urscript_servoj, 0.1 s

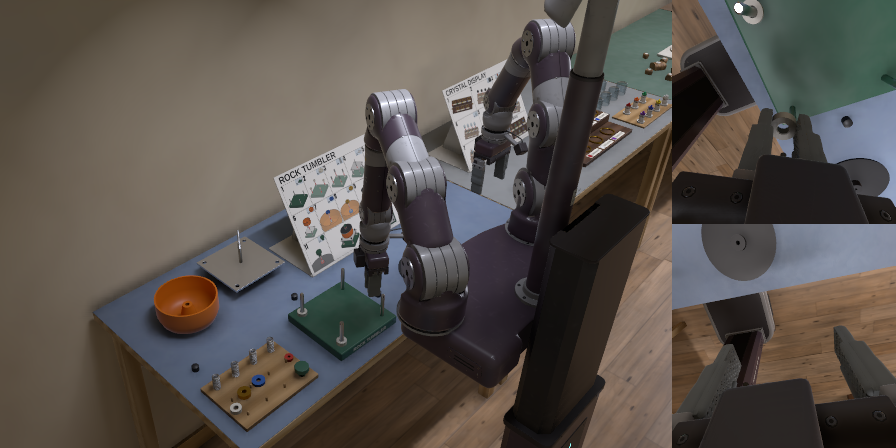R joints 35 2 20 125 0 33 -34, 283 -344 306, -1 0 -100, 0 -100 0, 94. L joints -29 44 6 125 -2 6 87, 335 39 145, -1 1 -100, 83 -55 -1, 23. Torso joints 821. Base. Camera -487 1011 1219, 57 -59 -57, -71 -70 0
servoj([0.6054, 0.0275, 0.3490, 2.1890, -0.0054, 0.5841, -0.6015]) # right
rq_move(0) # right
servoj([-0.5008, 0.7668, 0.0986, 2.1816, -0.0307, 0.1007, 1.5163]) # left
rq_move(192) # left
set_torso([0.821])
set_base([0.000, 0.000, 0.0000])

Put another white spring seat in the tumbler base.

servoj([0.6050, 0.0284, 0.3489, 2.1878, -0.0035, 0.5847, -0.6026]) # right
servoj([-0.5925, 0.7976, 0.0819, 2.1200, 0.0342, 0.1454, 1.5441]) # left
rq_move(208) # left
set_base([0.000, 0.000, 0.0001])
